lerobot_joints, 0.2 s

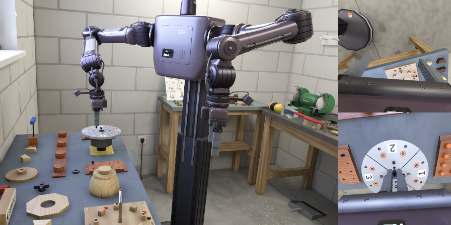R joints 76 75 -106 124 -67 -19 -9, 317 -293 144, 0 0 -100, -59 -81 0, 9. L joints 120 68 -133 105 -73 6 66, 439 380 253, 0 0 -100, 84 54 1, 110. Torso joints 915. Base. Camera 1192 745 552, -79 -56 -25, -59 80 7
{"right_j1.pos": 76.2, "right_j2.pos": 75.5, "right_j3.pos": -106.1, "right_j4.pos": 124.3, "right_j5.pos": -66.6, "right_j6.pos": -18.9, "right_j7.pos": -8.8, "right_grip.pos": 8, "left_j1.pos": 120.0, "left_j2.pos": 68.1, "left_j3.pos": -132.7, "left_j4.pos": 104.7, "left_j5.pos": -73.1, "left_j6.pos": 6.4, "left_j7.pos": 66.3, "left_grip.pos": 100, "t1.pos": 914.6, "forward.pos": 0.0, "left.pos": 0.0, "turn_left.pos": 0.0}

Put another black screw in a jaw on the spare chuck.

{"right_j1.pos": 76.1, "right_j2.pos": 75.5, "right_j3.pos": -106.1, "right_j4.pos": 124.3, "right_j5.pos": -66.5, "right_j6.pos": -19.1, "right_j7.pos": -8.8, "right_grip.pos": 0, "left_j1.pos": 120.1, "left_j2.pos": 68.3, "left_j3.pos": -132.7, "left_j4.pos": 104.9, "left_j5.pos": -73.2, "left_j6.pos": 6.3, "left_j7.pos": 66.3, "left_grip.pos": 100, "t1.pos": 914.6, "forward.pos": 0.1, "left.pos": 0.0, "turn_left.pos": 0.0}
